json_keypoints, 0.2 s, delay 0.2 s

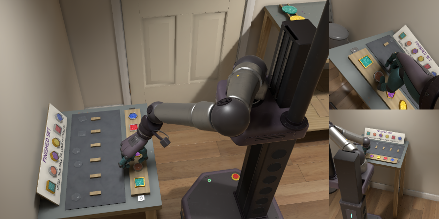R 488 102 878, 0 0 -100, 94 34 0, 20, tips 17 23 107, 17 71 108, 7 44 73, -10 40 65, -22 40 57. Base. Camera 486 878 1917, -10 -71 -70, -99 15 -1
{"arm": {"points": [487.6, 101.5, 998.3, 468.7, 95.0, 878.4, 506.3, 108.5, 878.3], "thumb": [17.0, 22.7, 106.5], "index": [16.6, 71.5, 107.9], "middle": [6.5, 43.8, 73.1], "ring": [-9.7, 40.1, 64.7], "little": [-22.0, 40.5, 57.0]}, "base": [0.0, 0.0, 0.000]}

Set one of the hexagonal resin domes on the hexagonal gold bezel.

{"arm": {"points": [543.7, 122.8, 999.9, 523.9, 122.7, 879.9, 563.4, 123.0, 879.8], "thumb": [17.0, 22.8, 106.5], "index": [16.4, 71.4, 107.9], "middle": [6.6, 43.1, 74.5], "ring": [-9.8, 40.2, 65.3], "little": [-21.8, 40.3, 58.3]}, "base": [-0.1, 0.1, 0.000]}
